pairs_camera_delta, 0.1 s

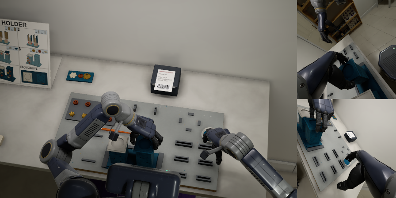R 231 185 1619, 2 58 81, -34 -76 56, 83, tips 15 -2 124, 24 95 126, 7 96 125, -10 40 66, -22 39 59. L -13 165 1666, 2 58 81, -98 -14 12, 67, tips 15 -5 125, 23 -86 125, 6 -87 125, -10 -41 59, -21 -40 53. Base. Camera 1621, -2 -58 -81

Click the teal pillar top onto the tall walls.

R: position x=+0 y=+0 z=+0 grip=+1 thumb thumb_x=+0 thumb_y=+0 thumb_z=+0 index index_x=+0 index_y=+1 index_z=+0 middle middle_x=+0 middle_y=+0 middle_z=+0 little little_x=+0 little_y=+0 little_z=+0 | L: position x=+0 y=-2 z=-2 grip=-15 thumb thumb_x=+0 thumb_y=-17 thumb_z=+0 index index_x=-1 index_y=+10 index_z=+0 middle middle_x=+0 middle_y=+8 middle_z=-1 ring ring_x=-1 ring_y=-1 ring_z=-2 little little_x=+0 little_y=+0 little_z=-1 | base forward=+0 left=+0 turn_left=+0.0
